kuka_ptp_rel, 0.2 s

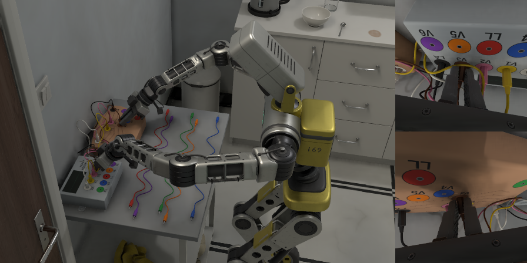R joints 88 37 -104 76 74 -30 24, 665 -155 69, 65 33 -68, -46 89 0, 11. L joints 92 21 -108 62 79 -40 34, 690 105 71, 61 -20 -77, 31 95 0, 11. Torso joints 361. Base. Camera 135 1433 1436, 11 -75 -65, -99 -15 1

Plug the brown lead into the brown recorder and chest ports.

R: GRIP(0.0)
L: PTP_REL {A1 0.03, A2 0.00, A3 -0.15, A4 0.18, A5 -0.50, A6 0.11, A7 0.60}
L: GRIP(0.2)
